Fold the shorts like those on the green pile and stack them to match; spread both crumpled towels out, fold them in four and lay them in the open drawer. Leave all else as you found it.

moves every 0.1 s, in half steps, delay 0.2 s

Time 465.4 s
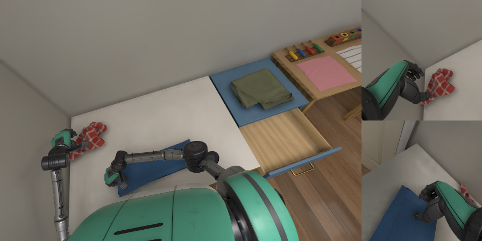C559 R402724298508600503407509463039t515519625i521572625m504573625r487573622l472575609e502661307 L363673333482594529548534419047t515484625i521423625m504422625r487422622l472420609e388677225

Rt500506499i500495500m500495500r500495500l500495500
Rt500501500i500495500m500495500r500495500l500495500
Ri500495500m500495500r500495500l500495500
Ri500495500m500495500r500495500l501495500
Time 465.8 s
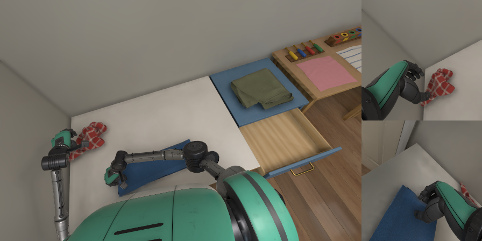C559 R402724298508600503407509463031t515521625i521566625m504567625r487567622l472569609e502661307 L363673333482594529548534419047t515484625i521423625m504422625r487422622l472420609e388677225

Ri500495500m500495500r500494500l501494500
Ri500495500m500495500r500494500l500495500
Ri500494500m500495500r500494500l500495500
Ri500494500m500495500r500494500l500495500
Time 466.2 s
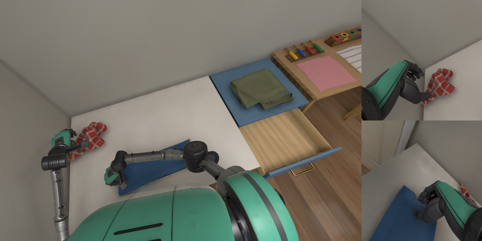C559 R402724298508600503407509463025t515520625i521561626m504561625r487561622l473563609e502661307 L363673333482594529548534419047t515484625i521423625m504422625r487422622l472420609e388677225

Ri500494500m500495500r500494500l500495500
Ri500494500m500495500r500494500l500495500
Ri500493499m500494500r500494499l500495500
Ri500494498m500494499l500494500
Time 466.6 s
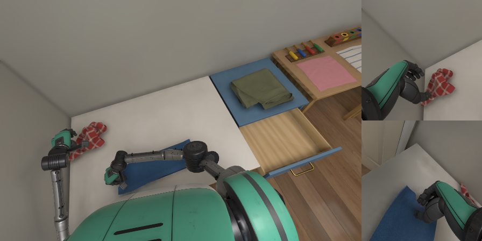C559 R402724298508600503407509463019t515520625i521554626m504555626r487553622l472556609e502661307 L363673333482594529548534419047t515484625i521423625m504422625r487422622l472420609e388677225

Rt500506499i500497499m500499499
Rt501522495i499491496m500497497
Rt503537488i498483492m500493495r500499500
Rt505546480i497477488m501489494
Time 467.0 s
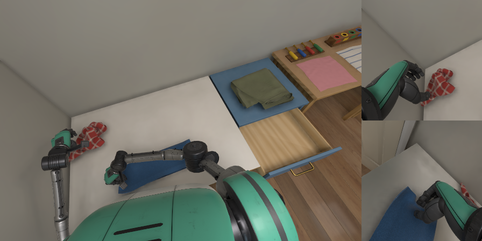C559 R402724298508600503407509463014t515520625i521549625m504549625r487548621l472550610e502661307 L363673333482594529548534419047t515484625i521423625m504422625r487422622l472420609e388677225

hold
Rt506542481m502488495
Rt506543480m503487494
Rt506544480m502486494
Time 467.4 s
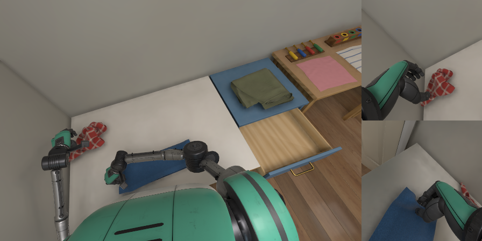C559 R402724298509600503408509463007t514527624i521548625m502549624r487548622l472549609e502661307 L363673333482594529548534419047t515484625i521423625m504422625r487422622l472420609e388677225

Rm500486493
hold
Rt506545479
hold
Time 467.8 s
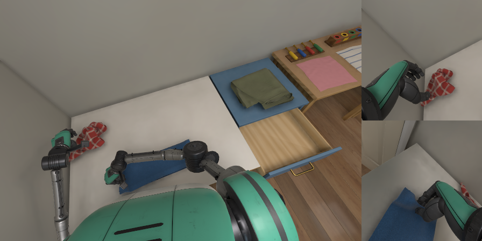C559 R402724298508600503407509463006t515528624i521548625m504549626r487548622l472549609e502661307 L363673333482594529548534419047t515484625i521423625m504422625r487422622l472420609e388677225

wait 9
R508488503499500502500e512492515
R513470506498500503500e521480530
R514460507497500505500e524480533
R517458504497500505500
